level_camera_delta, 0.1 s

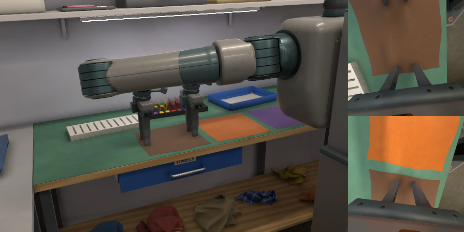R 55 521 1245, 0 100 0, 36 0 -93, 44. L -133 521 1174, 0 100 0, 35 0 -94, 48. Base. Camera 534, -1 34 94, 100 4 0

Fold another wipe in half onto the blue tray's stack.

R500503500500500500499 L500502500500500500494 B500500500
